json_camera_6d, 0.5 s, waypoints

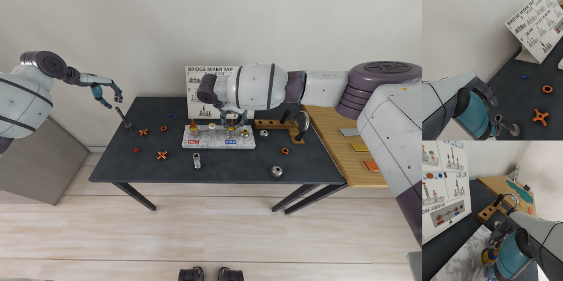R 105 -85 725, 1 62 78, 99 -13 10, 40, tips 21 28 153, 33 88 154, 8 88 154. L -491 -193 706, 0 62 78, -38 72 -58, 34, tips 21 -31 153, 34 -85 155, 9 -85 154. Base. Head 1 52. Camera 1408, 0 -62 -78
{"right": {"position": [0.105, -0.085, 0.725], "rotation": [-0.163, -0.771, 0.616, 0.987, -0.131, 0.097], "gripper": 0.040, "thumb": [0.021, 0.028, 0.153], "index": [0.033, 0.088, 0.154], "middle": [0.008, 0.088, 0.154]}, "left": {"position": [-0.491, -0.193, 0.706], "rotation": [0.926, 0.297, -0.233, -0.377, 0.725, -0.576], "gripper": 0.034, "thumb": [0.021, -0.031, 0.153], "index": [0.034, -0.085, 0.155], "middle": [0.009, -0.085, 0.154]}, "base": [0.000, 0.000, 0.000], "head": [0.017, 0.901]}

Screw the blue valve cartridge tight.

{"right": {"position": [0.106, -0.086, 0.724], "rotation": [-0.819, -0.447, 0.360, 0.574, -0.642, 0.508], "gripper": 0.045, "thumb": [0.021, 0.025, 0.153], "index": [0.033, 0.091, 0.154], "middle": [0.009, 0.090, 0.154]}, "left": {"position": [-0.492, -0.193, 0.705], "rotation": [0.926, 0.299, -0.231, -0.378, 0.729, -0.571], "gripper": 0.034, "thumb": [0.022, -0.031, 0.153], "index": [0.033, -0.086, 0.155], "middle": [0.009, -0.085, 0.154]}, "base": [0.000, 0.000, 0.000], "head": [0.017, 0.901]}
